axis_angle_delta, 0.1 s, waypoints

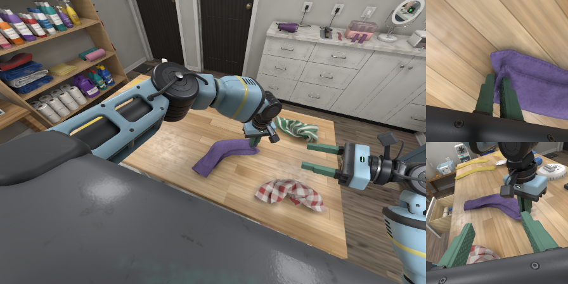R 463 -142 1017, 17 92 -34, 98 -18 -2, 68. L 571 14 866, 1 0 -100, -49 87 0, 10. Base. Head 22 52. Camera 139 28 1384, 57 23 -79, 37 -93 0

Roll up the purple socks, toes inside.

right position: 0.0 0.1 -0.1; rotation: -0.05 0.79 -0.61 0.5
left position: -0.3 -0.2 -0.3; rotation: -0.93 -0.23 -0.29 0.2; gripper: 0.8
base: 0.0 0.0 0.0
head: -0.6 0.1
